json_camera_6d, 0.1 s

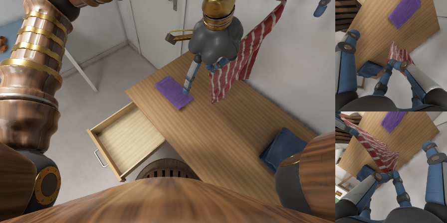R 370 -373 453, -8 51 86, 79 -50 36, 0, tips 0 -1 177, 115 0 177, 11 6 182, -116 0 177. L 145 -148 472, 22 26 94, -65 -68 34, 0, tips 0 5 179, 116 0 177, -4 -7 183, -116 0 177. Base. Head 0 63. Camera 1591, 0 -45 -89
{"right": {"position": [0.370, -0.373, 0.453], "rotation": [-0.609, -0.705, 0.362, 0.789, -0.496, 0.361], "gripper": 0.000, "thumb": [0.000, -0.001, 0.177], "index": [0.115, 0.000, 0.177], "middle": [0.011, 0.006, 0.182], "ring": [-0.116, 0.000, 0.177]}, "left": {"position": [0.145, -0.148, 0.472], "rotation": [-0.728, 0.686, -0.019, -0.650, -0.680, 0.340], "gripper": 0.000, "thumb": [0.000, 0.005, 0.179], "index": [0.116, 0.000, 0.177], "middle": [-0.004, -0.007, 0.183], "ring": [-0.116, 0.000, 0.177]}, "base": [0.000, 0.000, 0.000], "head": [0.002, 1.100]}

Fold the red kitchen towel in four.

{"right": {"position": [0.366, -0.363, 0.462], "rotation": [-0.615, -0.703, 0.358, 0.783, -0.493, 0.378], "gripper": 0.000, "thumb": [0.000, 0.030, 0.149], "index": [0.116, 0.000, 0.177], "middle": [0.000, -0.052, 0.130], "ring": [-0.116, 0.000, 0.177]}, "left": {"position": [0.133, -0.141, 0.458], "rotation": [-0.745, 0.664, -0.073, -0.643, -0.683, 0.345], "gripper": 0.000, "thumb": [0.000, -0.032, 0.149], "index": [0.116, 0.000, 0.177], "middle": [0.000, 0.051, 0.131], "ring": [-0.116, 0.000, 0.177]}, "base": [0.000, 0.000, 0.000], "head": [0.004, 1.099]}
